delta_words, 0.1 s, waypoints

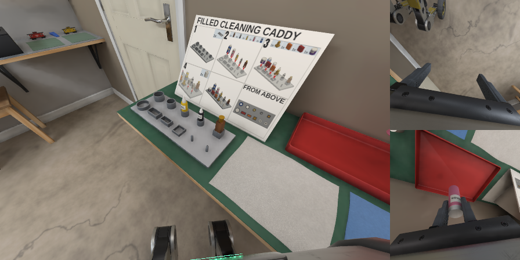R 454 173 193, 4 95 31, -99 0 12, 28. L -437 209 117, 0 100 0, -100 0 -9, 110. Base. Head -5 48. Camera 344, 0 74 67, 100 0 0

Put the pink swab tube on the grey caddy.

R left 90 away 30 tipaway 0 close 3 L right 0 B500500500 E497499
